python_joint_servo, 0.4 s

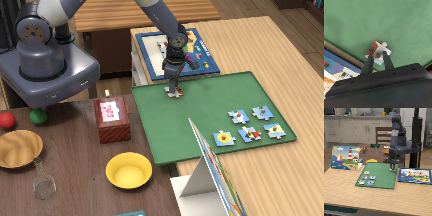R joints -56 57 87 0 36 -153, 320 386 31, 0 1 -100, 47 -88 -1, 30. Torso joints 584. Base. Camera 1191 -486 1011, -55 51 -66, 66 75 3
arm.servo_j([-0.975, 0.991, 1.518, 0.006, 0.625, -2.664])
arm.gripper.move(0.030)
torso.move(0.584)
base.move(0.000, 0.000, 0.000)

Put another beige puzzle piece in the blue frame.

arm.servo_j([-0.974, 1.002, 1.515, 0.005, 0.620, -2.665])
